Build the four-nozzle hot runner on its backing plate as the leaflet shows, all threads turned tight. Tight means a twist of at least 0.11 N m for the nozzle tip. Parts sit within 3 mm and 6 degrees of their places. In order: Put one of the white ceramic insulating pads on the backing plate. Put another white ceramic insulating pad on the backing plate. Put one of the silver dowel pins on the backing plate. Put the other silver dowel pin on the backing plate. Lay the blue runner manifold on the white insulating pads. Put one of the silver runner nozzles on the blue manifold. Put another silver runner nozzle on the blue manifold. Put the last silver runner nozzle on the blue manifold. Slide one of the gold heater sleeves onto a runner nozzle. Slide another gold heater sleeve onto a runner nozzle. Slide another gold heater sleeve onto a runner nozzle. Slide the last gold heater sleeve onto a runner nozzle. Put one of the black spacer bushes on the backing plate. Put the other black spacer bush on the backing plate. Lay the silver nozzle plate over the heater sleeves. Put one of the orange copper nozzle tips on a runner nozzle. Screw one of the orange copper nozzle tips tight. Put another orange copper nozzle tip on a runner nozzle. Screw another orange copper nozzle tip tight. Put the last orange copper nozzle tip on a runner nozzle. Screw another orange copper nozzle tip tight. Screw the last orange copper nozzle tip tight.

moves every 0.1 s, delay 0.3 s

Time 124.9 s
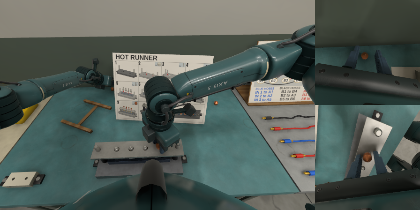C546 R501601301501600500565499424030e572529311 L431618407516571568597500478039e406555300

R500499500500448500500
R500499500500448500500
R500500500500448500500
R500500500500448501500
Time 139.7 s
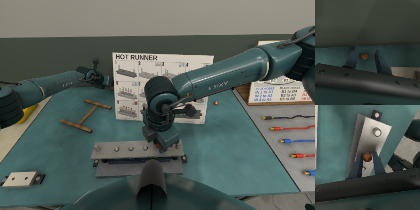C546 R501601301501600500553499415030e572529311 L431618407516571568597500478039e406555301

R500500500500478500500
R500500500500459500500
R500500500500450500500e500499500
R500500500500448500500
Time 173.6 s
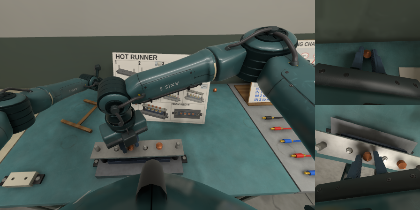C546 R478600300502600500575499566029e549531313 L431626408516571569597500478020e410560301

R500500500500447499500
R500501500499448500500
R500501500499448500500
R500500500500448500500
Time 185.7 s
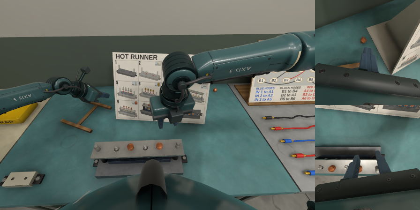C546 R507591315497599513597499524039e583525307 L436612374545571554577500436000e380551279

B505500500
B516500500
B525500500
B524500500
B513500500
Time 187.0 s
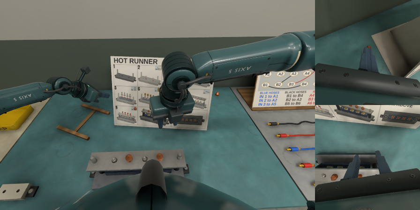C546 R507591315497599513597499524039e583525307 L436612374545571554577500436000e380551279

R540498517504502501500 L508497504494513506500
R545505520505502501500 L509502504493515507539
R546510521506502501500 L508505504494516508500
R546512520506503501500 L506507504494516508500
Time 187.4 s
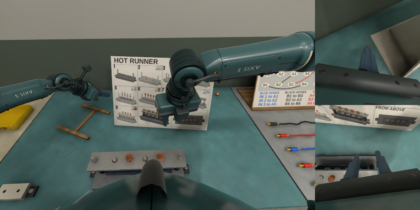C546 R515589319497599516597500523039e593525302 L438610375547575547571500430000e383551283

R547512520506503501500e535510470 L506507503494515509500
R547511520506502501500e532508468 L506507503495515509500
R547511520506502501500e528509468 L505508503496515510500
R546511520506503501500 L503510503496515510500
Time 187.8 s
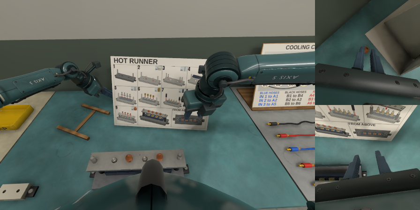C546 R533593327496597523598500520039e607529294 L441613376547583530555499416020e390551290

R546511521506503500500 L502509502497513508500
R546512522506503500500 L501507501498510506500
R544512525506503501500 L500504500499505504500
R540512530506502501500
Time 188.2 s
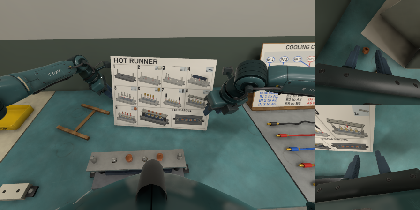C546 R556598336495594533599500516039e621534277 L443616378539591512532499405039e404551300

R533511537506502500500
R526511543506503500500e494500511 L499500500500500500500
R518511547506503500500
R511510550506503501500
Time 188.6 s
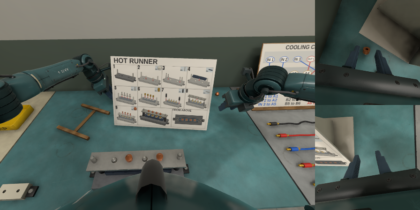C546 R574604348495591541599500512039e625538271 L443618378536593509525499403039e406551301

R507509551506502501500
R505509552506502500500
R504511551506503500500
R504512548506503501500
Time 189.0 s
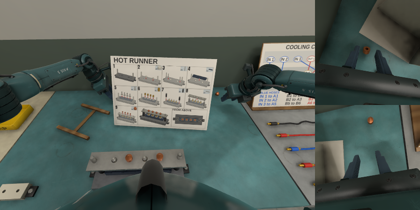C546 R582608369496587549600500508039e619539281 L443618377535593509525499403039e406551301

R503513538505502501500
R501512526504501500500
R499508514502501500500
hold
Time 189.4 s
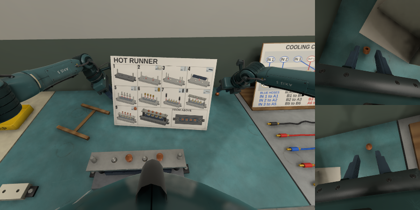C546 R585613390498583556600500504039e608545293 L443618377535593509525499403039e406551301

hold
hold
R500500500 L500511500500500499500
R500500500 L500521500500499499500
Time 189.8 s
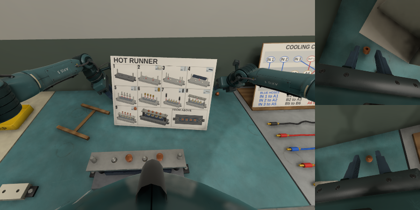C546 R585616395498581558600500503039e605547295 L443618377536593509525499403039e406551301

L500521500501499499500
L501515501
L500509500500500500500
hold
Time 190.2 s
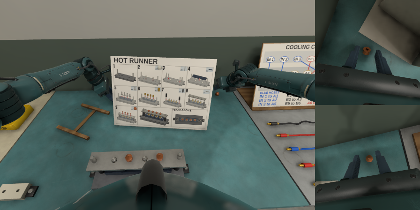C546 R585616395498581558600500503039e605547295 L443623377536593509526499403039e407555301

hold
L500500500500500500461
hold
hold
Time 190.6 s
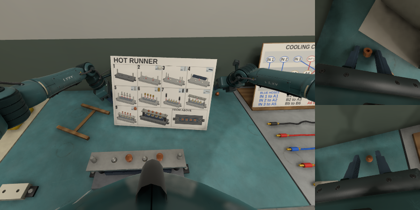C546 R585616395498581558600500503039e605547295 L443626377537593509526499403039e408556301

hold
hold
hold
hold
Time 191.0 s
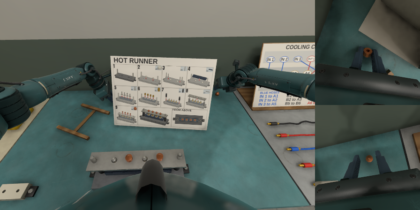C546 R585616395498581558600500503039e605547295 L443626377537593509526499404020e408556301

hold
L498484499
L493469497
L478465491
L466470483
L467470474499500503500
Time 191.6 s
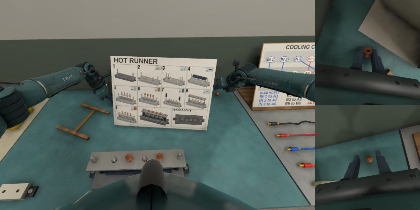C546 R585616395498581558600500503039e605547295 L442622377537593510526500404020e405553300

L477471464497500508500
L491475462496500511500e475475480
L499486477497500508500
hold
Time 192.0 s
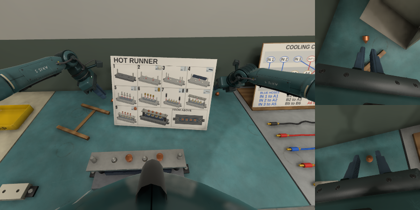C546 R585616395498581558600500503039e606547295 L430608368533594509526500404005e390544291

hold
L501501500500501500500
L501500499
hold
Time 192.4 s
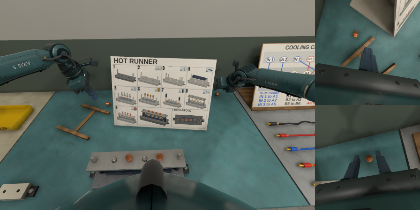C546 R585616395498581558600500503039e605547295 L429603360524597506527500404000e386541288

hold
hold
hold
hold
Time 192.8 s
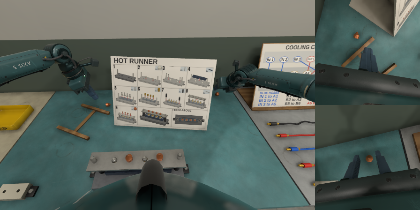C546 R585616395498581558600500503039e605547295 L429603360524597506526500403000e387541288

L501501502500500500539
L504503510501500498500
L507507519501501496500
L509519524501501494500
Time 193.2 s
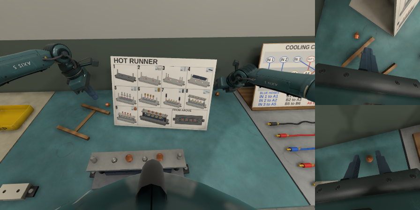C546 R585616395498581558600500503039e605547295 L429603360525597506526500403000e387541288

L509530524501501493500
L506531517502501494500
L504525510502500496500
L501515503501500498500
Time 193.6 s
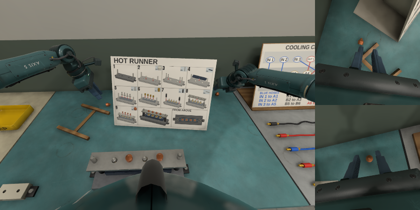C546 R585616395498581558600500503039e605547295 L432609368531595507525499403031e394547295

hold
hold
hold
hold
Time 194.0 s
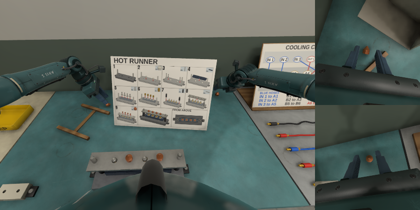C546 R585616395498581558600500503039e605547295 L433618372536593508524499403039e397551296

L500510501
L500520501500500501500
L500522500
L500516500
L500509500
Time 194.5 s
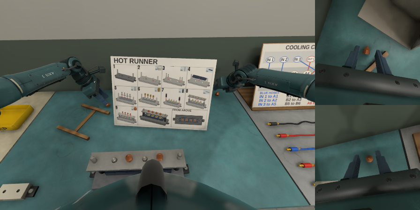C546 R585616395498581558600500503039e605547295 L433621372536593508524499403039e399553297

hold
hold
L500499500500500500461
hold
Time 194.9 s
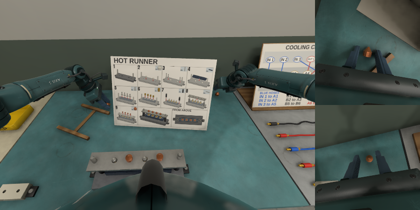C546 R585616395498581558600500503039e605547295 L433627372536593508524499403039e400555297

hold
hold
hold
hold
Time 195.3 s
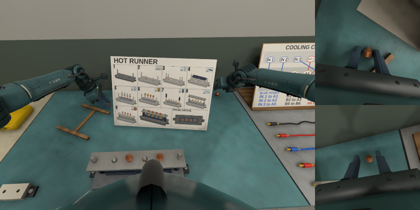C546 R585616395498581558600500503039e605547295 L433627372536593508524499403024e400555297

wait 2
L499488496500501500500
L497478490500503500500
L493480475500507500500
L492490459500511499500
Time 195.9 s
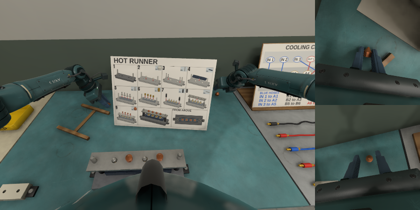C546 R585616395498581558600500503039e605547295 L433626372536593508524499403020e399554296

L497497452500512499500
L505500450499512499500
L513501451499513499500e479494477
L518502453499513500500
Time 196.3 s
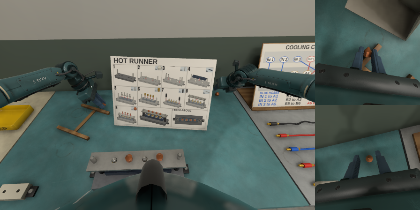C546 R585616395498581558600500503039e605547295 L431619359537593505512500401021e386551286

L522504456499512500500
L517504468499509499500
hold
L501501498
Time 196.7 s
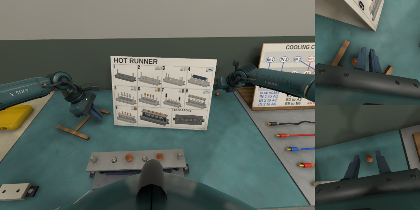C546 R585616395498581558600500503039e605547295 L437619339537593498494500400000e378549278

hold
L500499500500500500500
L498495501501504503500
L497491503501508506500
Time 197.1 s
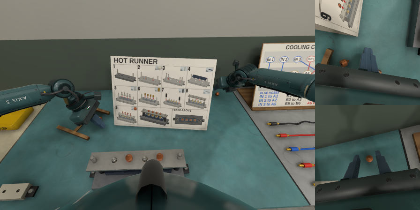C546 R585616395498581558600500503039e605547295 L440620333538593495488499401000e378549277

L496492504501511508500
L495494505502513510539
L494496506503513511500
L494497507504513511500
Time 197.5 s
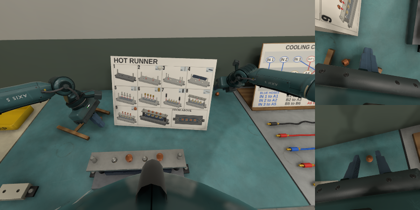C546 R585616395498581558600500503039e605547295 L439618333533594494483500402000e378548278

L494498507504514510500
L494498508504514509500
L493499508505514509500
L493500508506513510500
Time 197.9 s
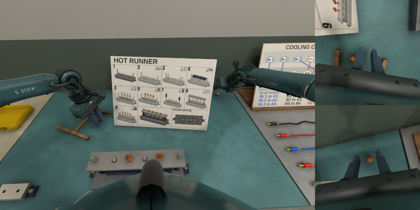C546 R585616395498581558600500503039e605547295 L437616336517598493464499407022e382545283

L494499509506513509500
L495499509506514509500
L495500509507514509500
L495500509508514508500
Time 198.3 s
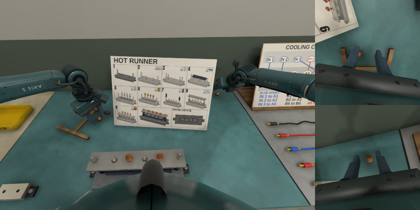C546 R585616395498581558600500503039e605547295 L434616339502600498445500416039e384544286

L495500510508513507500
L495501510508513507500
L495503509508514507500
L496503508508513506500
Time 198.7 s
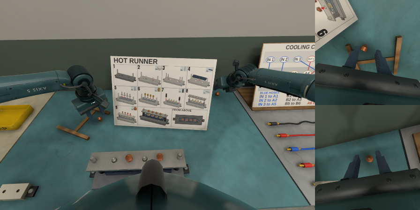C546 R585616395498581558600500503039e605547295 L431616344489599511427500432039e385542287

L497504506508511505500
L498504504507510504500e497498497
L500503502504506502500
L501501501
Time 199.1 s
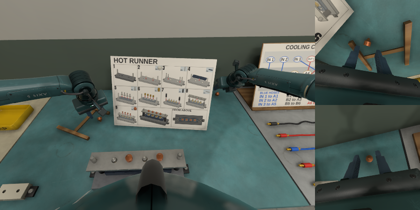C546 R585616395498581558600500503039e605547295 L429617348483595526415499447039e384543286

hold
hold
hold
hold
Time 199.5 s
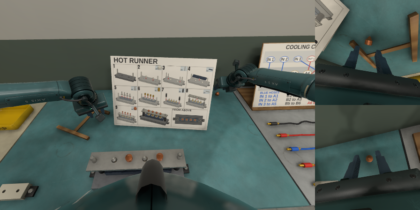C546 R585616395498581558600500503039e605547295 L429617349483593532411499454039e384542286

L499510500
L499520500501499500500
L499522500
L500516500
L500509500
hold
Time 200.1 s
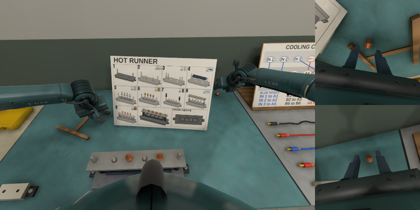C546 R585616395498581558600500503039e605547295 L429622349482593532412500453039e385544286

hold
L500500500500500500461
hold
hold
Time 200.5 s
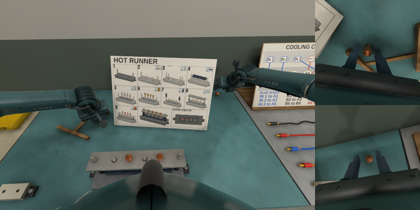C546 R585616395498581558600500503039e605547295 L429626349482593533412500453039e385546287

hold
hold
hold
hold
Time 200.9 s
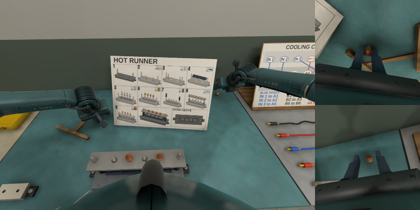C546 R585616395498581558600500503039e605547295 L429626349482593533412500453020e385546287

hold
L500493499497500499500
L500487499494500497500
L500490500490500495500
L500497500486500493500
L501501500484500492500
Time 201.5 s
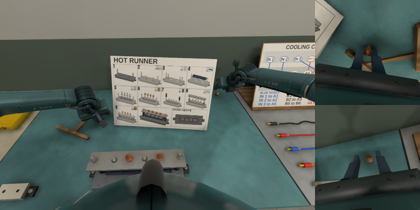C546 R585616395498581558600500503039e605547295 L429624348483594530412499453020e385545286

L501502500484501491500
L501502499484501491500
L501502499484500492500
L501502499484500492500
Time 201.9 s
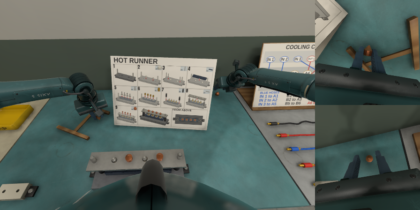C546 R585616395498581558600500503039e605547295 L429623348494599509412499453020e387545289

L501502499484500492500
L501501499487500493500
L501501498490500495500
L500504499
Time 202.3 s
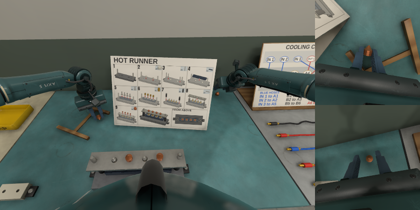C546 R585616395498581558600500503039e605547295 L429624348507599485411499454020e393548293

L500507500
L499506500500500500500
hold
hold
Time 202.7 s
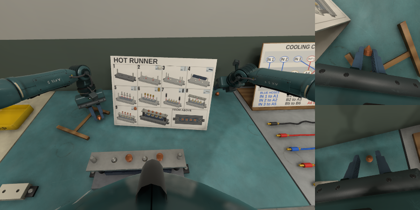C546 R585616395498581558600500503039e605547295 L430625348513595473411499454020e397551295

hold
L500500500500500500519
hold
hold
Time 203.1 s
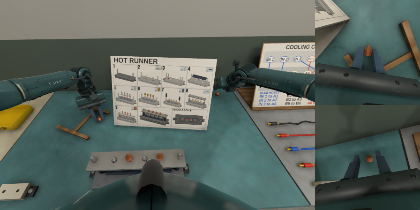C546 R585616395498581558600500503039e605547295 L430626348513595473411499454020e397551296

hold
hold
hold
L500493500
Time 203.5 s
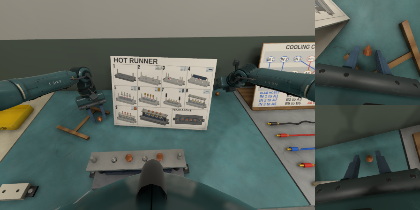C546 R585616395498581558600500503039e605547295 L430626347513595473411499454039e397551296

L500480500501500501500
L500477500505500503500
L499486500511500506500
L499495500515500507500
L500497501516500508500e485487488
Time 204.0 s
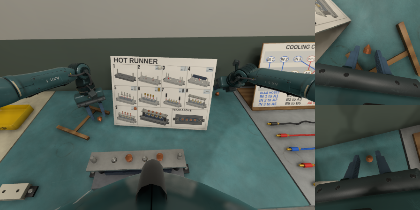C546 R585616395498581558600500503039e605547295 L430620348511597476411499454039e394547294

L500497500516500508500
L500497500516500508500
L500498500516500509500
L500498500516500509500
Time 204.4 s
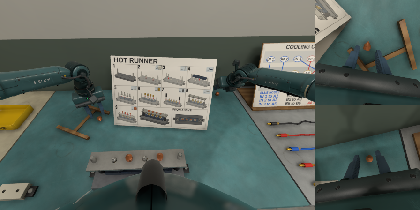C546 R585615395498581558600500503039e606547295 L429618348499600500411499454039e388542289

L501498499516500508500
L501498499517500508500
L500498499517500509500
L500499499516500509500
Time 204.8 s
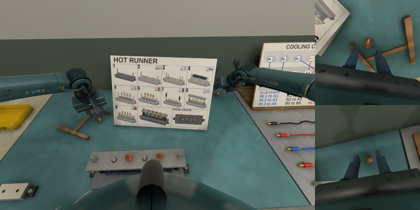C546 R585615395498581558600500503039e606547295 L430617348487596524411499454039e384540286

L500500499516500508500
L500500500516500508500
L500499500515500508500
L500500501513500507500
